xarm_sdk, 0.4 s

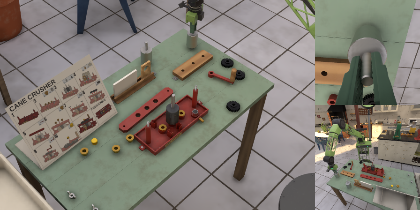R 909 -309 104, 0 0 -100, -4 -100 0, 14. Base. Camera 383 1374 1499, 26 -62 -74, -92 -40 1
arm.set_servo_cartesian([909.3, -309.1, 103.7, 179.9, -0.2, -2.2])
arm.set_gripper_position(112)
base.move(0.0, 0.0, 0.0)

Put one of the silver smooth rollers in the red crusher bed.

arm.set_servo_cartesian([908.7, -305.1, 114.2, 179.9, -0.2, -2.2])
arm.set_gripper_position(3)
